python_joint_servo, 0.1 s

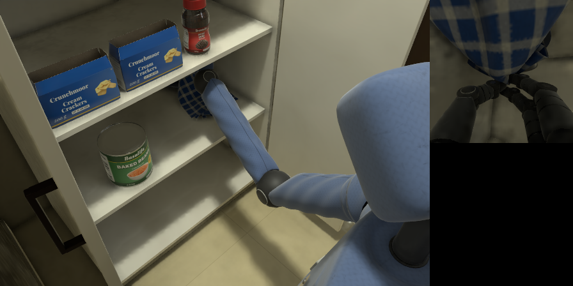R joints 41 8 5 82 20 -62 -100, 1121 -492 576, 81 -32 -49, 36 93 0, 0, tips 0 -1 174, 15 16 175, -15 5 178. Torso joints 246. Camera 40 305 1383, 54 -47 -70, -68 -74 -3
arm.servo_j([0.720, 0.140, 0.087, 1.426, 0.355, -1.079, -1.741])
arm.gripper.move(0.000)
arm.move_thumb(0.000, -0.001, 0.174)
arm.move_index(0.015, 0.016, 0.175)
arm.move_middle(-0.015, 0.005, 0.178)
torso.move(0.246)

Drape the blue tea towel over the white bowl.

arm.servo_j([0.786, 0.137, 0.103, 1.302, 0.321, -1.015, -1.726])
arm.move_thumb(0.000, 0.023, 0.158)
arm.move_index(0.015, 0.002, 0.169)
arm.move_middle(-0.015, -0.019, 0.165)
